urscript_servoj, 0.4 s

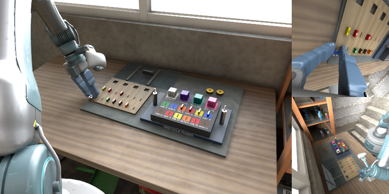R joints -36 48 89 -21 59 -130, 527 269 34, 0 -39 -92, 0 -92 39, 16. Torso joints 144. Base. Camera -29 -254 559, 71 37 -60, 44 -90 -4
servoj([-0.6326, 0.8383, 1.5504, -0.3709, 1.0249, -2.2714])
rq_move(208)
set_torso([0.144])
set_base([0.000, 0.000, 0.0000])

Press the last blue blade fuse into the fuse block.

servoj([-0.6326, 0.8321, 1.5487, -0.3686, 1.0323, -2.2748])
rq_move(214)
